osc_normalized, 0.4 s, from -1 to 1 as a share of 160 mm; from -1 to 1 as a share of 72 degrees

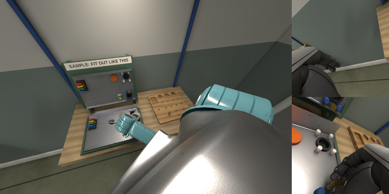R 336 -255 55, 2 3 -100, 28 -96 -2, 6, tips 14 35 124, 25 56 125, 6 57 124. L 362 302 255, 0 0 -100, -100 0 0, 96, tips 15 12 123, 21 -106 124, 4 -106 125. Base. Head -50 46. Camera 84 -62 633, 45 -53 -72, -76 -65 0

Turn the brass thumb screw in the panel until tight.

[0.002, -0.002, -0.001, -0.002, -0.002, 0.007, 0.82, -0.025, -0.111, 0.037, 0.017, 0.066, 0.025, 0.004, 0.054, 0.023, 0.000, 0.000, 0.000, 0.000, 0.000, 0.000, -1.00, 0.000, 0.000, 0.000, 0.000, 0.000, 0.000, 0.000, 0.000, 0.000, 0.000, 0.000, 0.000, 0.000, 0.000]
